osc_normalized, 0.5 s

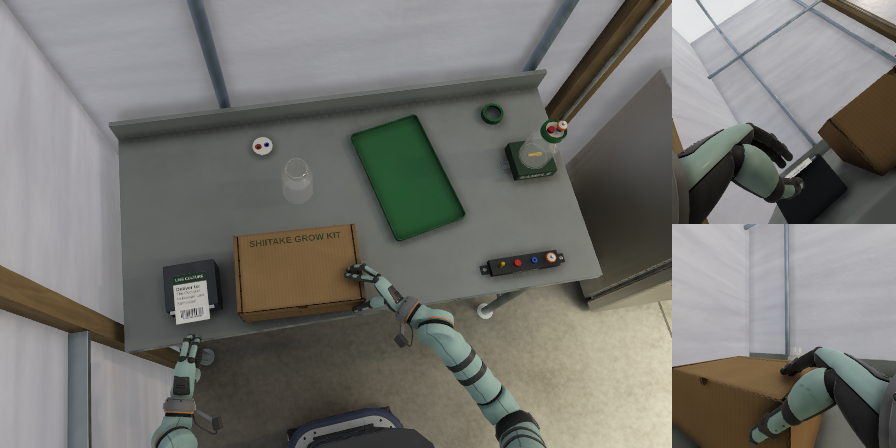R 484 -58 103, 24 82 -52, 90 0 43, 74, tips 13 -4 105, 17 79 107, 5 87 106. L 437 304 92, 75 -27 -60, -61 7 -79, 23, tips 13 -22 104, 18 -57 105, 4 -57 105. Base. Camera 236 82 1283, 33 -11 -94, -22 -98 4

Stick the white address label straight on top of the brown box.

[0.294, 0.013, 0.286, -0.008, 0.240, 0.031, -0.93, 0.000, -0.023, -0.007, 0.000, 0.005, -0.005, 0.000, 0.000, 0.000, 0.196, 0.042, -0.084, 0.155, -0.032, 0.319, 0.41, 0.000, 0.000, 0.000, 0.000, 0.000, 0.000, 0.000, 0.000, 0.000, 0.000, 0.000, 0.000]
